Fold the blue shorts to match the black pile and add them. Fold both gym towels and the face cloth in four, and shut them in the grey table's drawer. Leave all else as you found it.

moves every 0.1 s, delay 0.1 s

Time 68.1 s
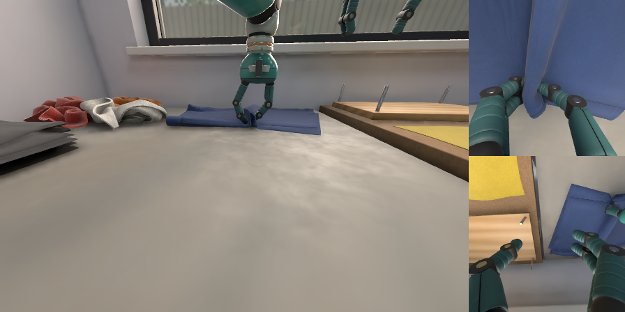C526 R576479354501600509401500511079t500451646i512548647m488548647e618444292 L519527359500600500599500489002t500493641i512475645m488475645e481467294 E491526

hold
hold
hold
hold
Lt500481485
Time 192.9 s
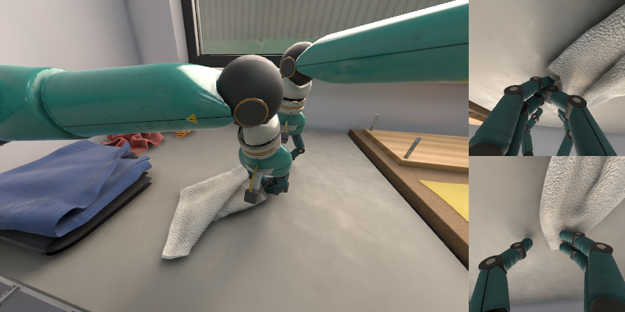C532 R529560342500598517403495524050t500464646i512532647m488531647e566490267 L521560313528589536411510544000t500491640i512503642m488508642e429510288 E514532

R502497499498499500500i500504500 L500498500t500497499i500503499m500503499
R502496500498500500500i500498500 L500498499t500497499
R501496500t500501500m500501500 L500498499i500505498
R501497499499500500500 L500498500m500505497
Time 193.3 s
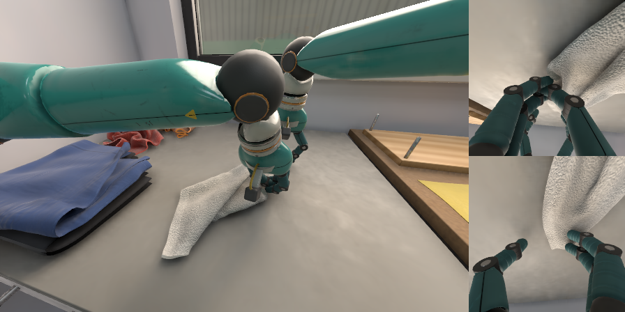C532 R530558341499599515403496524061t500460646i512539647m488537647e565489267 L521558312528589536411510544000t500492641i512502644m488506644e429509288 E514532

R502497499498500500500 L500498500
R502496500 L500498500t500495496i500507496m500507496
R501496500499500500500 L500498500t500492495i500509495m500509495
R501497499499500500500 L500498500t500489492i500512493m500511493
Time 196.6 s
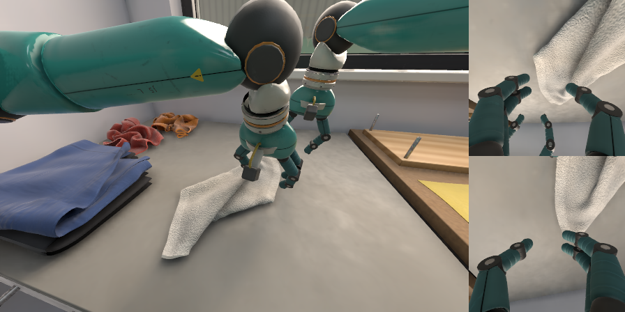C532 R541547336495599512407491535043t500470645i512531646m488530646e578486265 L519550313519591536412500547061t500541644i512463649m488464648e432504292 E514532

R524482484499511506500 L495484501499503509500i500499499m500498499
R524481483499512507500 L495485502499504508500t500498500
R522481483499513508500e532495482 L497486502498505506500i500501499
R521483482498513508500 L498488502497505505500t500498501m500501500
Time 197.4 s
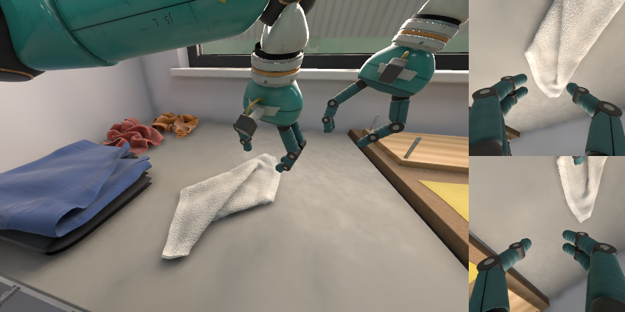C532 R559532321478597513430475566050t500466646i512533647m488533646e606484249 L516539314507596528420488559062t500540645i512461647m488461647e437493296 E514532

R515487484496513510500 L502492507496504502500i500501500m500501499
R514487484495512510500 L502493508496505502500
R513488484495512510500 L503493509496505502500
R512489485495512510500 L503494510497504502500
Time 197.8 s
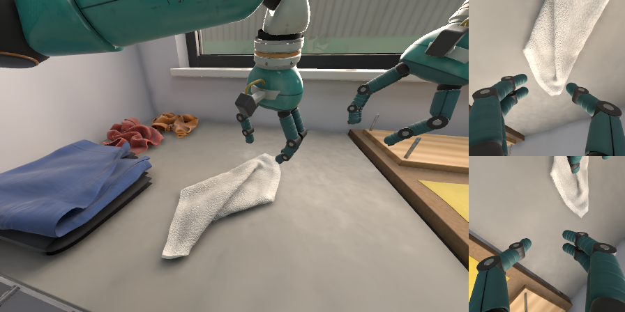C532 R565526315466593513448470580050t500466646i512533647m488533646e614484241 L517536317506597522425489565061t500540645i512461647m488462646e439490297 E514532

R511490485494511511500 L503495510497504502500
R510491486494511511500 L503495511497504502500
R509492487494511511500 L502495512496504502500
R508492487494511511500 L502496512496503501500
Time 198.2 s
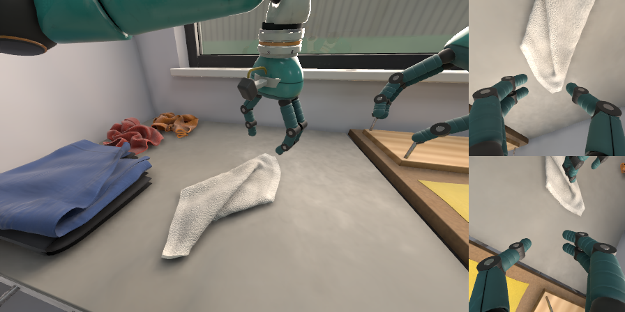C532 R569521308454588512467471590050t500466646i512533647m488533646e619485233 L518534322504598517429491570061t500540645i512462647m488462646e442487298 E514532

R507493487494510511500 L503497512497503501500
R506494487494510511500 L503497512497503502500
R506494487494510511500 L504497513497504502500
R505495488493510511500 L503498513497503501500
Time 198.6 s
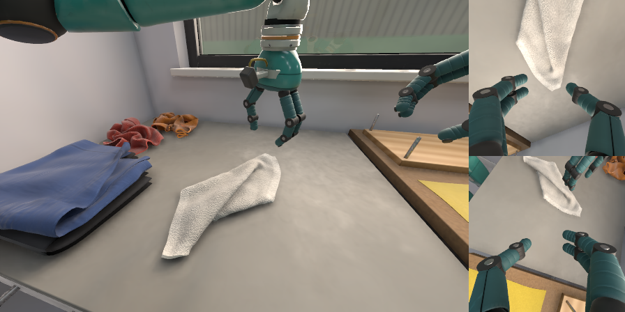C532 R572518303442581513486475596050t500466646i512533647m488533646e624486225 L519532327502599511433493574061t500540645i512462647m488462646e446484298 E514532

R504496489493510511500 L503498513497503501500
R503497489493510511500e507501482 L503498514497503501500
R502497488494510512500 L504498514496503501500
R502498488494509512500 L504499514496503501500
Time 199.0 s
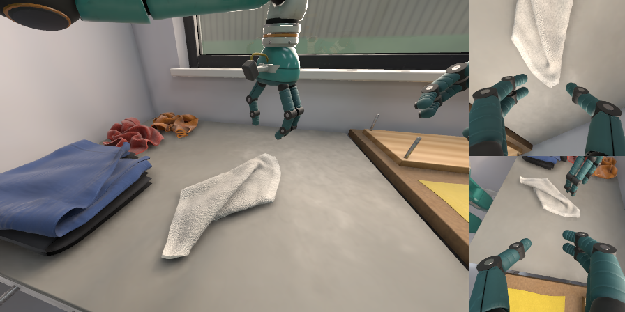C532 R573516298432571514505485599050t500466646i512533647m488533646e627487218 L521531333501600506437496577061t500540645i512462647m488462646e452481298 E514532

R501498489493509511500 L504499514497503500500
R500499491494508510500 L503500512498502500500
R499499492495506509500 L502499510498502500500
R499500494496505507500 L501500508
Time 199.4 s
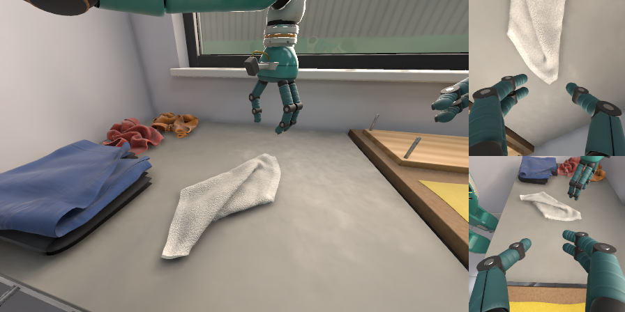C532 R573515293423561518519495598050t500466646i512533647m488533646e629489210 L522531338500600501440499580061t500540645i512462647m488462646e458478297 E514532

R500500496498504504500 L501500506499501500500
R500500498499502502500
hold
L500500500
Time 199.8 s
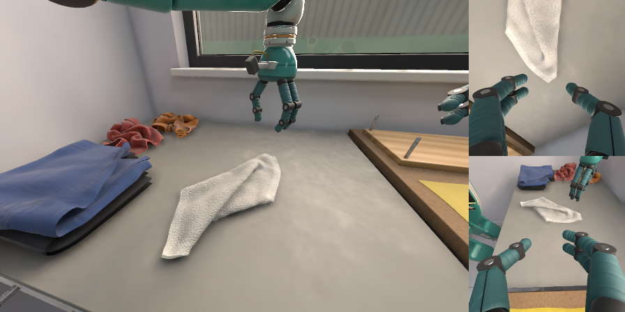C532 R573515292421557520524500597050t500466646i512533647m488533646e629490207 L523531340500600500441500581061t500540645i512462647m488462646e462477296 E514532

hold
R500502500 L500502500
R500512500499499500500e499515503 L500513500498500501500e499506507
R500523500498499501500e500532505 L500526499e494517516
R499530501498500501500e501541504 L500533500498500501500e488527522
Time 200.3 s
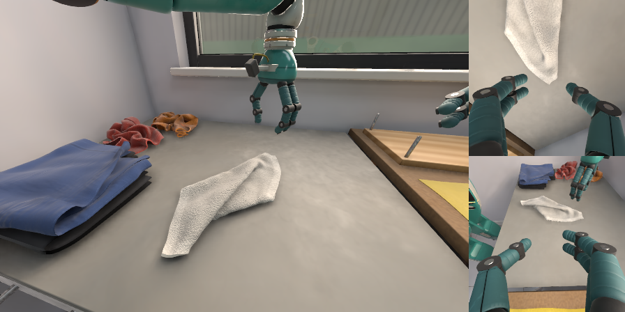C532 R573518292420558518523501597050t500466646i512533647m488533646e629491207 L522535340499600498441501581061t500540645i512462647m488462646e462477297 E514531

R500524501e502538502 L501523501500500500500e486525522
R500519500e502535502 L500516500e488521519
R500513499502500500500e502531502 L500511500502500499500e489518517
R500506500502500500500e503526503 L500504502502500499500e491514515
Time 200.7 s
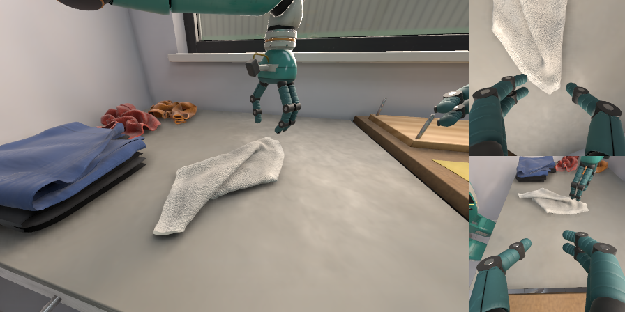C531 R571516295420557519525502597050t500466646i512533647m488533646e626495211 L521532344499600498442501581061t500540645i512462647m488462646e455475311 E514532

R500499500e502515503 L501496502502500500500e495504509
R499496500501500500500e500505502 L501494501501500500500
hold
hold
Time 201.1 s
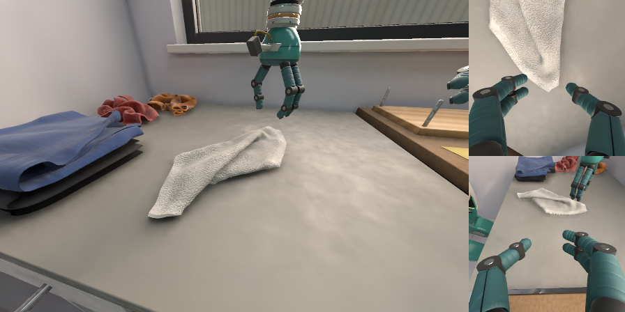C531 R573503298421557520524500597050t500466646i512533647m488533646e630490215 L523519347500600501441500581061t500540645i512462647m488462646e454465316 E514532

hold
L500502500500502500500
L501501499500505500500
L501501498500508500500
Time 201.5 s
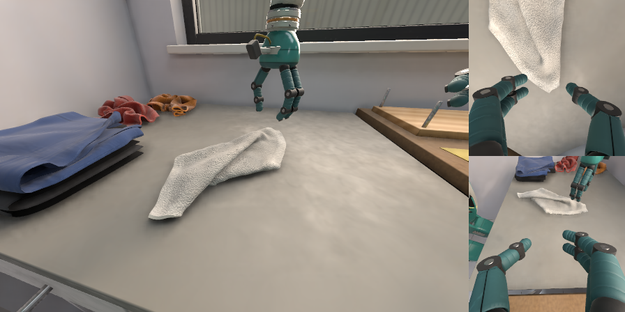C531 R573504298420557520524500597050t500466646i512533647m488533646e629491215 L523520346500600500443500582061t500540645i512462647m488462646e454466316 E514532

L502501498500511500500
L502501498500513500500
L503501498499515500500
L503502498499516500500
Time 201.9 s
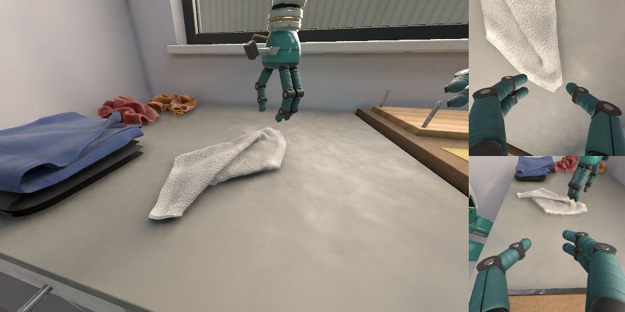C531 R573504298420557520524500597050t500466646i512533647m488533646e629491215 L524520346500600500458500591061t500540645i512462647m488462646e455466316 E514532

L502502498500516500500
L502502498500516500500
L502502498500515500500
L503503498500515500500
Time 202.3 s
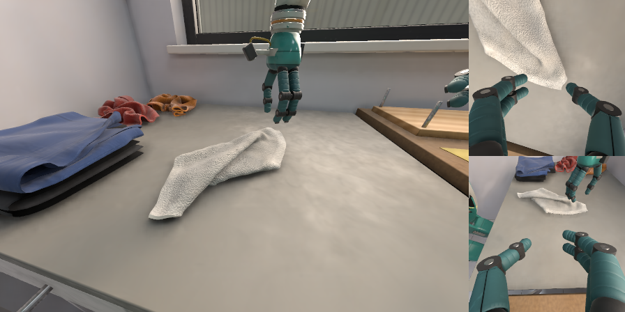C531 R573504298420557520524500597050t500466646i512533647m488533646e629491215 L525521345500600500481500598061t500540645i512462647m488462646e455466316 E514532

L503504498500516500500
L503506498500516500500
L503508498500516500500
L504513498499514500500
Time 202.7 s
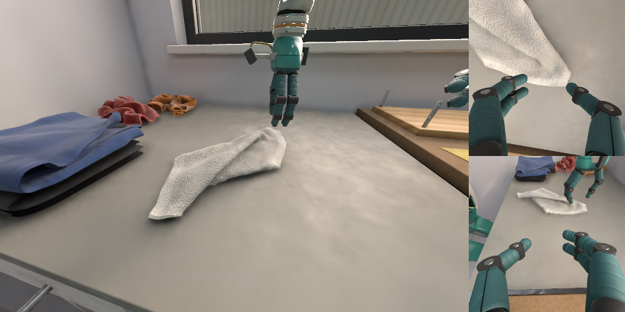C531 R573504298420557520524500597050t500466646i512533647m488533646e629491215 L526523344500600500504500600061t500540645i512462647m488462646e456466316 E514532

L504518498499511500500
L502521498500506500500
L501519499
L501515500
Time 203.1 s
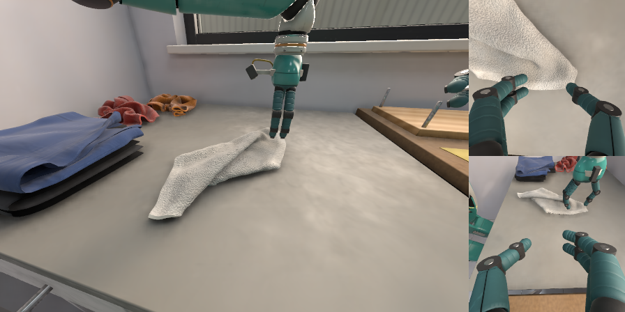C531 R573504298420557520524500597050t500466646i512533647m488533646e629491215 L527530343500600500518500598061t500540645i512462647m488462646e458470315 E514532

L500511500
L500506500
hold
hold
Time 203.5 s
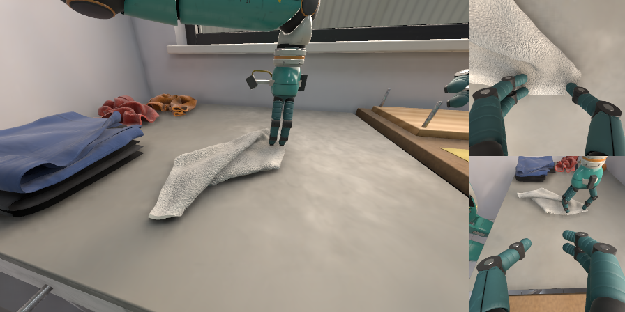C531 R573504298420557520524500597050t500466646i512533647m488533646e629491215 L527534343500600500518500598061t500540645i512462647m488462646e458472314 E514532

L500501500
L500502500
L500503500
L500503500
L500503500m500499501
L500504500
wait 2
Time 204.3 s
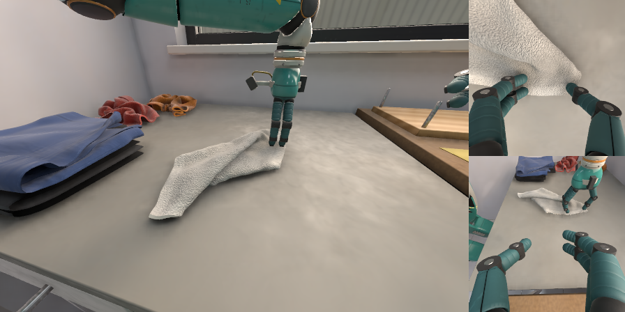C531 R573504298420557520524500597050t500466646i512533647m488533646e629491215 L527535343500600500518500598061t500539645i512462647m488462646e458472314 E514532

Lt500499501
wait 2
L500503499t500495500i500505500m500505500
L500503498
L499503498t500495500i500505500
L499503498t500495500i500505500m500505500
L499503498500500500500t500495500i500505500m500505500
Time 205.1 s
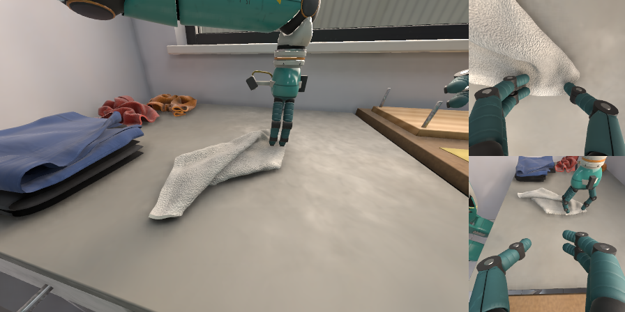C531 R573504298420557520524500597050t500466646i512533647m488533646e629491215 L528535343500600500518500598054t500536646i512465647m488465646e458472314 E514532

L499504498t500494500i500505500m500505500
L499504498t500494500i500505500m500505500
L499503498t500494500i500505500m500505500
L498504498t500494500i500505500
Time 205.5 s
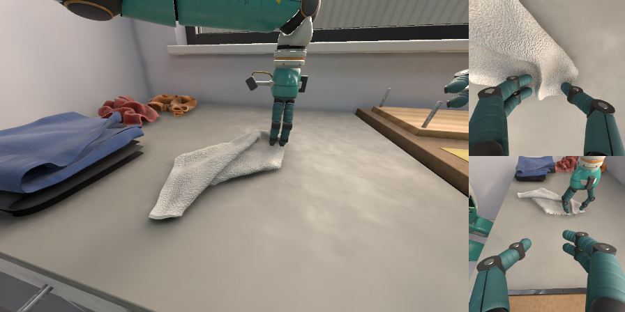C531 R573504298420557520524500597050t500466646i512533647m488533646e630491215 L527535342500600500518500598044t500530646i512469647m488469646e457473315 E514532

L498504498t500494500i500505500m500504500
L499504498t500494500i500505500m500504500
L499504498t500494500i500505500m500504501
L498504498t500494500i500505500m500504501
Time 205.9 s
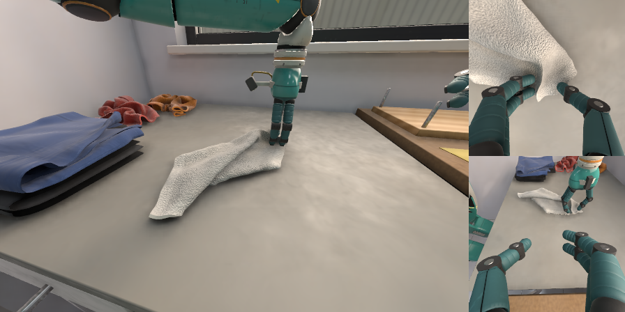C531 R573504298420557520524500597050t500466646i512533647m488533646e629491215 L527535341500600500518500598033t500524646i512474647m488473646e457473315 E514532

L498504498t500494500i500505500m500504500
L498504498t500494500i500505500m500505500
L498504498t500494500i500505500m500505500
L498504498t500494500i500505500
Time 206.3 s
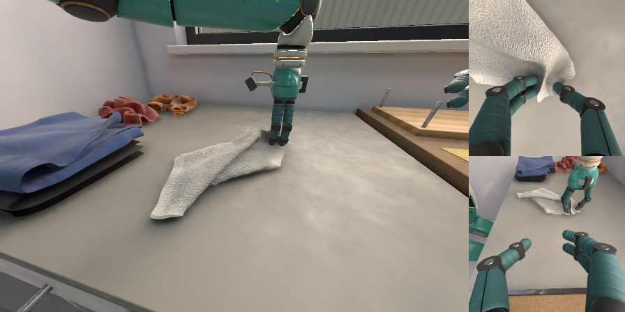C531 R573504298420557520524500597050t500466646i512533647m488533646e629491215 L527535340500600500518500598022t500518646i512479647m488478646e456473315 E514532

L499504498t500495500i500505500m500505500
L499503498t500495500i500505500m500505500
L498504498t500495500i500505500
L498504498t500495500i500505500m500504500
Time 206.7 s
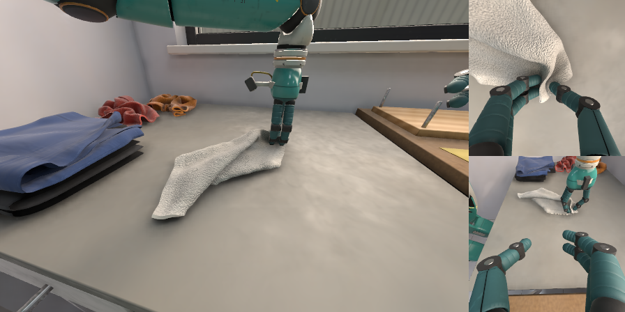C531 R573504298420557520524500597050t500466646i512533647m488533646e629491215 L527535339500600500518500598012t500512646i512484647m488483646e456473315 E514532

Lt500494500i500506500m500504501
L499504498t500499499m500504500
Li500507499m500505500
L499504499i500508499m500506500
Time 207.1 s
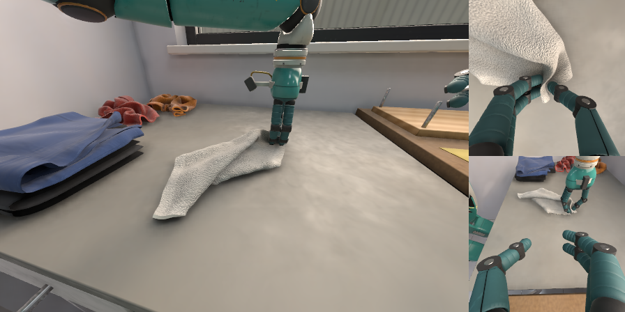C531 R573504298420557520524500597050t500466646i512533647m488533646e629491215 L527534338500600500518500598007t500510647i512486648m488485647e455473315 E514532

Lm500506500
Lt500498499i500502499m500506499
Lt500498499m500504499
Lt500486494i500512495m500510496
L499503501t500475487i500521490m500519491
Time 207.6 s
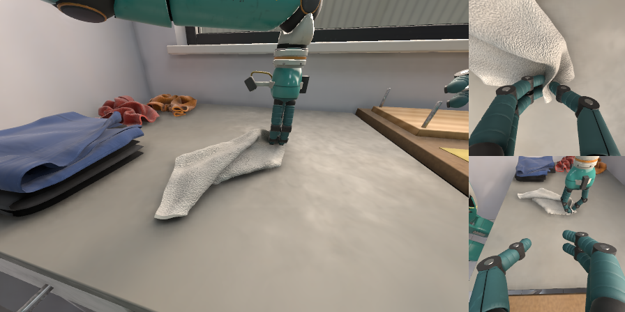C531 R573504298420557520524500597050t500466646i512533647m488533646e629491215 L527534338500600500518500598006t500512646i512489647m488489647e455473315 E514532

Lt500467479i500528485m500525486
Lt500469480i500526486
Lm500524487
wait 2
L499498500500499500500
L498492501500498500500
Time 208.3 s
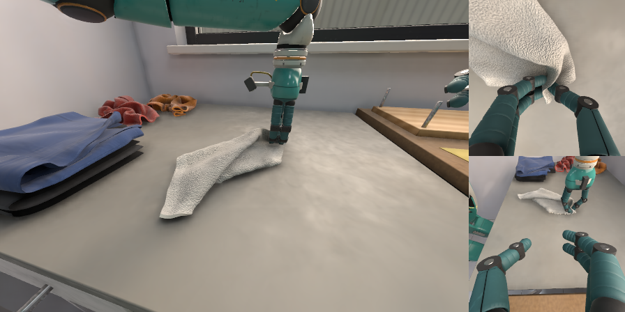C531 R573504298420557520524500597050t500466646i512533647m488533646e629491215 L526535338500600500518500598001t500510645i512492646m488491646e455473315 E514532

L497485501500497500500
L496478501500495500500
L495472501500493500500
L494468501500492500500
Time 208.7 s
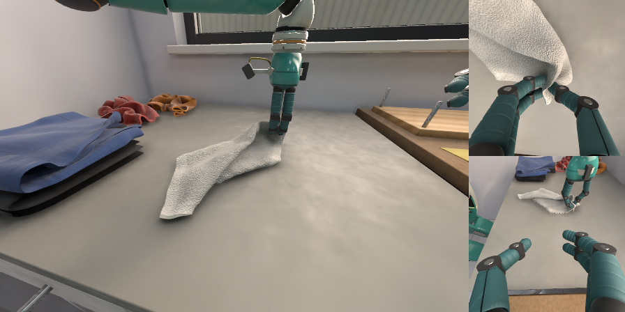C531 R573504298420557520524500597050t500466646i512533647m488533646e629491215 L525527338500600500512500599001t500510645i512492646m488491646e453470316 E514532

L492468501500490500500
L491468501500488500500
L490468501500487500500
L489469501501486500500
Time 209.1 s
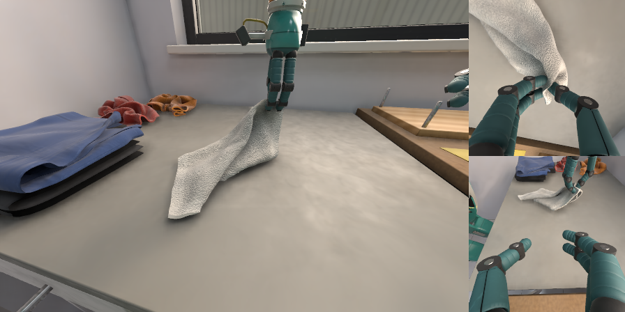C531 R573504298420557520524500597050t500466646i512533647m488533646e629491215 L521513339501600500496500600000t500510645i512493646m488491646e450463317 E514532

L488471501501485500500
L487474501501484500500
L487476501502484499500
L487478500502484499500e486485500
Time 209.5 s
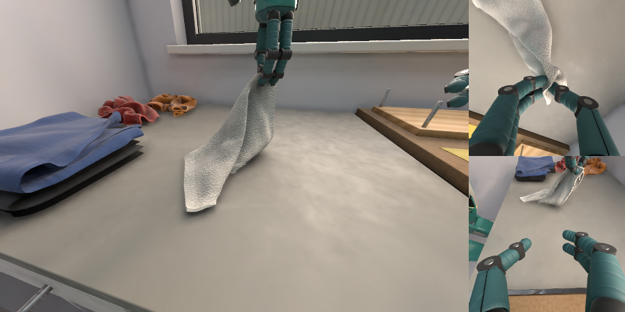C531 R573504298420557520524500597050t500466646i512533647m488533646e629491215 L516501339501600502474498596000t500510645i512493646m488491646e445457318 E514532

L487481500502484499500e485481499
L488483501502484499500e486483499
L489486501502486499500
L491489500502488499500
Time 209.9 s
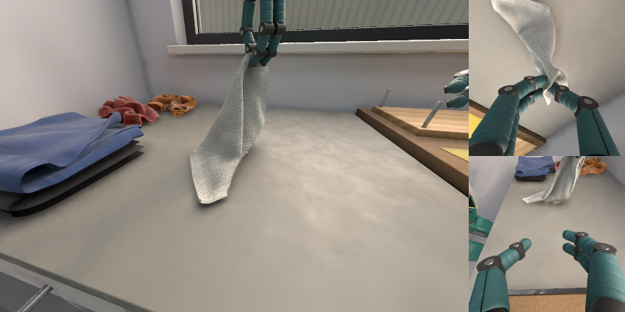C531 R573505298420557520524500597050t500466646i512533647m488533646e629491215 L511493340502600506452496588000t500509645i512493646m488492646e439450317 E514532

L494491500502491499500
L495495500501493500500
L497498500
hold
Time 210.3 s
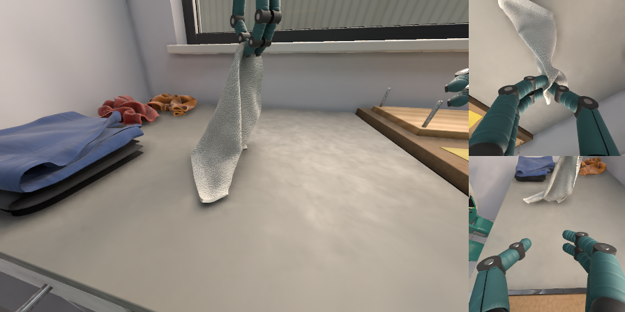C531 R573504298420557520524500597050t500466646i512533647m488533646e630491215 L508489340502600509441494581000t500509645i512493646m488492646e436448317 E514532

hold
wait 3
R498500504 L500499500
R494500508501500501500 L500497500
R490500513501501503500 L500495500
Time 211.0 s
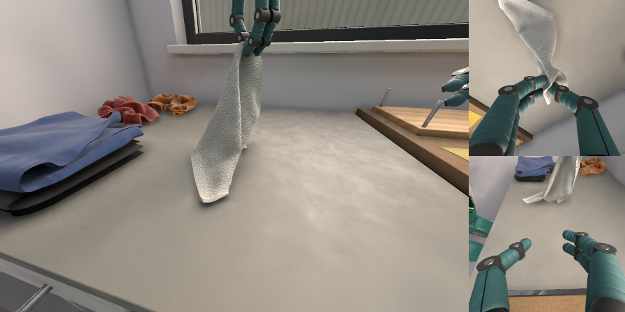C531 R572504299420557520524500597050t500466646i512533647m488533646e629491216 L508489340502600508442494581000t500509645i512493646m488492646e436448317 E514532

R488501517501501504500 L500494500
R485501521501501505500 L501493500
R482500524502502505500 L501492500
R480500525502502506500 L500492500
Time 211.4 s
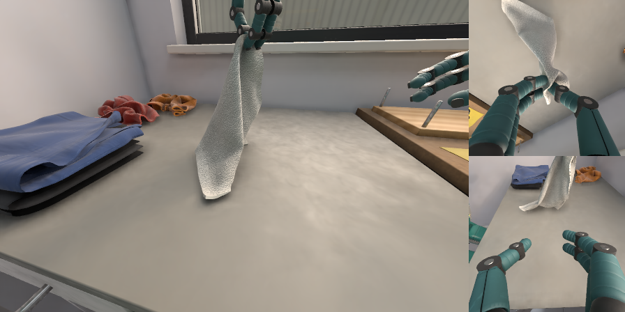C531 R566504307417551522526500597050t500466646i512533647m488533646e627494222 L508486340502600508442494581000t500509645i512493646m488492646e436446317 E514532

R481501526502502506500 L500491500e499490498
R481501526502502506500 L500491500e500488498
R481500525502503505500 L500491500e500488498
R483501522501502505500 L500494500e498492498
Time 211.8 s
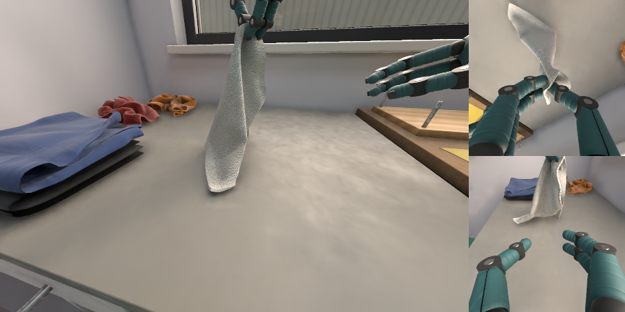C531 R558504318414543526528500596050t500466646i512533647m488533646e621499231 L508483340502600508442494581000t500509645i512493646m488492646e436443316 E514532

R486500519501502504500 L500493500
R490500514501502503500 L500495500
R493501509501501502500 L500497500
R496500505
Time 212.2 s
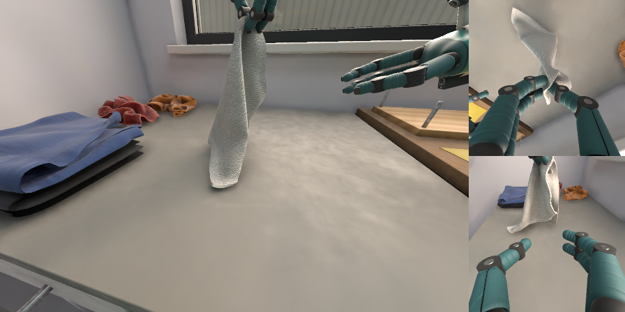C531 R552504325412538528531500595050t500466646i512533647m488533646e616502238 L508481340502600508442494581000t500509645i512493646m488492646e437440316 E514532

hold
hold
hold
hold
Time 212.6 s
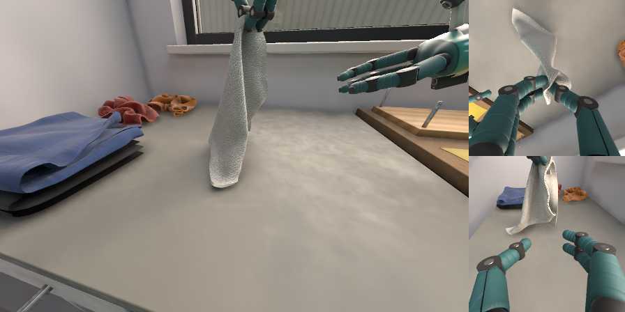C531 R552504326412538529531500595050t500466646i512533647m488533646e615503239 L508480340502600508442494581000t500509645i512493646m488492646e437440316 E514532

hold
hold
hold
hold
Re509488499
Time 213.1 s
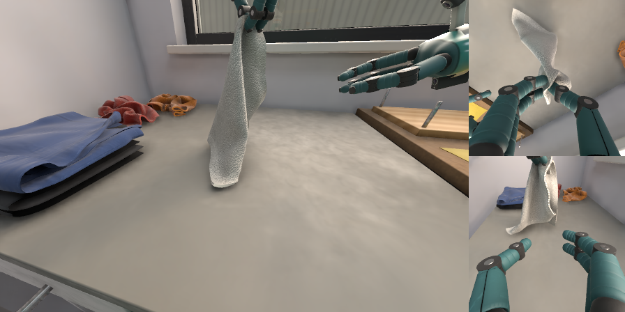C531 R552504326412538529531500595050t500466646i512533647m488533646e615503239 L508480340502600508442494581000t500509645i512493646m488492646e437440316 E514532

Re516476498
Re518471498 L500499500
Re515471499
Re513471500
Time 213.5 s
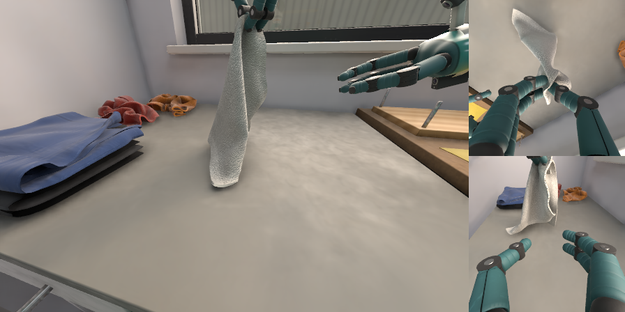C531 R552504326412538528531499595050t500466646i512533647m488533646e621495238 L508480340502600508442494581000t500509645i512493646m488492646e437440316 E514532

Re511471501
R500500500e509474502
Re508473502
Re506473503
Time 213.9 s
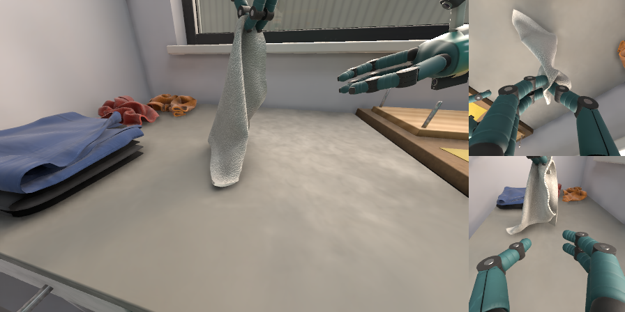C531 R552505326412538528531500595050t500466646i512533647m488533646e625483238 L508480340502600508442494581000t500509645i512493646m488492646e437440316 E514532

Re504475504
R500500500e503476504
Re502480503
hold
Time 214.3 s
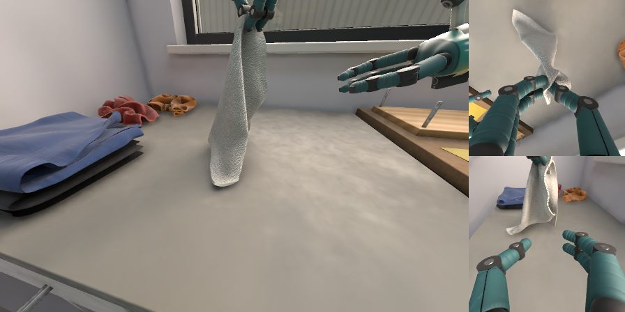C531 R551504326412538528531500595050t500466646i512533647m488533646e628472239 L508480340502600508442494581000t500509645i512493646m488492646e437440316 E514532

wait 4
R500500500
hold
Rt500504500i500496500m500497500
R497501502500500501500t500505500i500494500m500495500 L499498500500501500500
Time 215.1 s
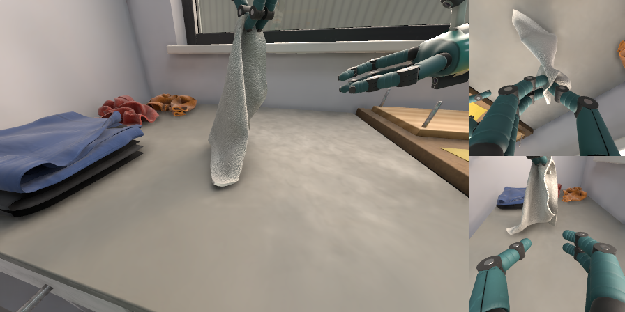C531 R552504326412538528530500595050t500466646i512533647m488533646e628469240 L508480340502600508442494581000t500509645i512493646m488492646e437440316 E514532

R493503503500500502500t500505500 L497497499500503500500
R488504504501500503500t500504500i500496500m500495500e495515505 L494495499500506500500
R484505506501500504500t500503499i500497499m500499500e493522506 L492493499500508500500e491493498
R479508507501499505500t500510498i500493498m500494499e490526509 L490491498500510501500e489487496
